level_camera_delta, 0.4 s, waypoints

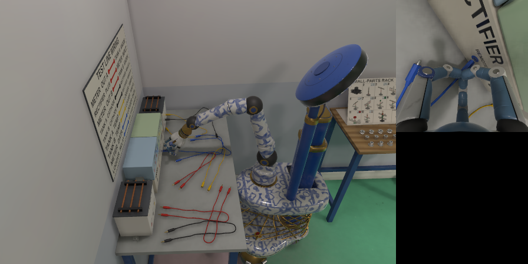R -207 1099 1202, -61 79 1, -37 -30 88, 0, tips 0 -8 133, 6 3 129, -7 6 133. Base. Camera 1134, -2 63 78, 100 3 0

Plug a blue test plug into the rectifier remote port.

R496499500500500501499t500510492i491495493m513490487
